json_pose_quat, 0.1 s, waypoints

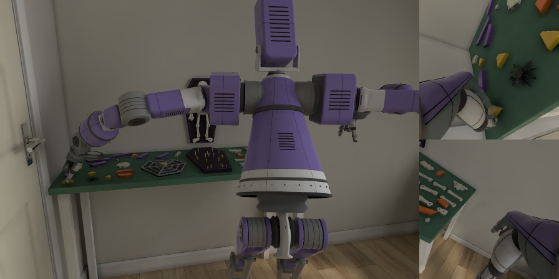R 360 -405 161, 0 0 -100, 98 17 0, 72, tips 15 -12 123, 15 106 124, 6 44 74, -10 40 66. L 107 822 19, -26 43 -86, -92 -40 7, 5, tips 15 -32 124, 15 -62 125, 7 -43 71, -10 -41 63. Base. Camera -942 205 469, 97 3 -25, 4 -100 1
{"right": {"position": [0.360, -0.405, 0.161], "rotation": [0.001, 0.642, 0.766, 0.000], "gripper": 0.072, "thumb": [0.015, -0.012, 0.123], "index": [0.015, 0.106, 0.124], "middle": [0.006, 0.044, 0.074], "ring": [-0.010, 0.040, 0.066]}, "left": {"position": [0.107, 0.822, 0.019], "rotation": [0.113, -0.802, 0.538, 0.235], "gripper": 0.005, "thumb": [0.015, -0.032, 0.124], "index": [0.015, -0.062, 0.125], "middle": [0.007, -0.043, 0.071], "ring": [-0.010, -0.041, 0.063]}, "base": [0.000, 0.000, 0.000]}

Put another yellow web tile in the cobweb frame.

{"right": {"position": [0.361, -0.405, 0.162], "gripper": 0.071, "index": [0.016, 0.106, 0.124], "middle": [0.006, 0.043, 0.075]}, "left": {"position": [0.107, 0.823, 0.026], "gripper": 0.000, "thumb": [0.016, -0.045, 0.120], "index": [0.017, -0.051, 0.122], "middle": [0.007, -0.043, 0.069], "ring": [-0.010, -0.041, 0.061]}}
